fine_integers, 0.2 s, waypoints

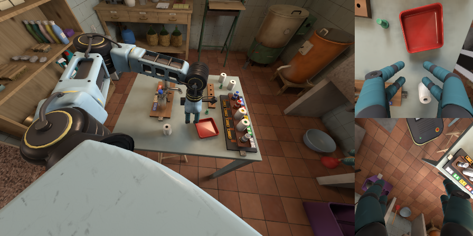R 385 -320 256, 0 0 -100, 38 93 0, 112, tips 19 -66 131, 19 66 131, -19 66 131, -19 -66 131. L 391 165 86, 0 0 -100, -82 -58 0, 35, tips 19 25 131, 19 -26 131, -19 -26 131, -19 25 131. Base. Head 35 57. Camera 108 41 542, 45 31 -84, 57 -82 0
38454,-32032,25600,6020,30812,-27,11170,1855,-6586,13115,1857,6570,13121,-1857,6570,13121,-1857,-6571,13121,39113,16477,8558,-27900,14436,-16,3529,1858,2549,13111,1857,-2601,13096,-1857,-2585,13146,-1857,2542,13117,0,0,0,6106,9952

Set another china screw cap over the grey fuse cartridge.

38673,-32038,25502,6024,30821,-22,11170,1856,-6583,13116,1857,6567,13122,-1857,6567,13122,-1857,-6567,13122,39279,16433,8486,-27898,14437,19,3539,1809,2593,13153,1857,-2592,13126,-1857,-2577,13152,-1857,2532,13123,-3971,1454,14,6102,9952
